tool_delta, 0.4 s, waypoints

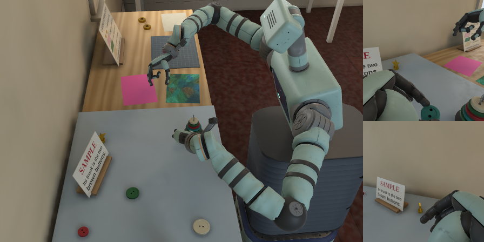R -90 813 1110, 8 67 -74, -99 0 -10, 28, tips 12 11 105, 12 67 106, 5 36 62. L 11 874 894, 22 68 70, 96 -1 -29, 11, tips 13 -23 104, 13 -56 105, 6 -38 53. Base. Camera 994, -1 67 74, 100 1 0

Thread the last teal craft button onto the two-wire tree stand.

R500500500500500500501t500500500i500499500m500500500 L543496522476500524489t501488497i501512497m500500500 B500500499
